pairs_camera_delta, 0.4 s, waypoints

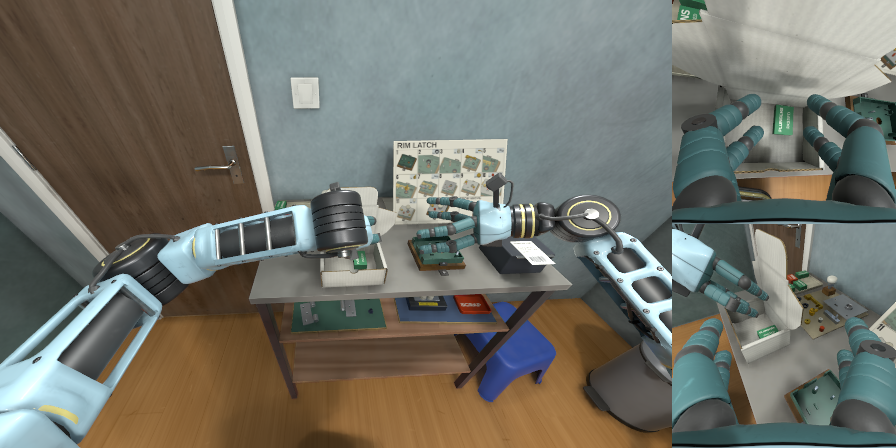R 197 -2 470, -85 2 53, 43 -55 72, 112, tips 19 -66 131, 19 66 131, -19 66 131, -19 -66 131. L 37 30 501, 15 15 98, 96 -27 -11, 42, tips 19 29 131, 19 -29 131, -19 -30 131, -19 29 131. Base. Camera 429, 0 -80 -61

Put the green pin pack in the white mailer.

R: position x=-1 y=+0 z=+0 rotation rx=+0.0 ry=+0.1 rz=-0.1 index index_x=+0 index_y=+0 index_z=+0 middle middle_x=+0 middle_y=+0 middle_z=+0 ring ring_x=+0 ring_y=+0 ring_z=+0 | L: position x=-156 y=-4 z=-11 rotation rx=-3.4 ry=-3.2 rz=+3.5 grip=+1 index index_x=+0 index_y=-1 index_z=+0 middle middle_x=+0 middle_y=+0 middle_z=+0 ring ring_x=+0 ring_y=+0 ring_z=+0
